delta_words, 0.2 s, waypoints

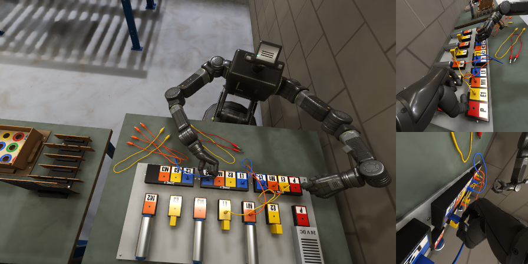R 117 847 209, 0 35 -94, 99 11 4, 0, tips 18 38 105, 19 53 107, 7 44 69, -10 40 61, -21 39 55. L 515 758 189, -12 96 24, 90 0 44, 12, tips 17 -27 107, 18 -66 108, 7 -44 74, -10 -40 66, -21 -39 59. Base. Camera 1742, 7 88 47, 100 -8 0

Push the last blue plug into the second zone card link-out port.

R down 16 tipaway 0 open 1t503521485i505479483m500500497r500500497l500500498 L right 0 open 1t500500500i500500500m500500500r500499499l500500500 B500500500
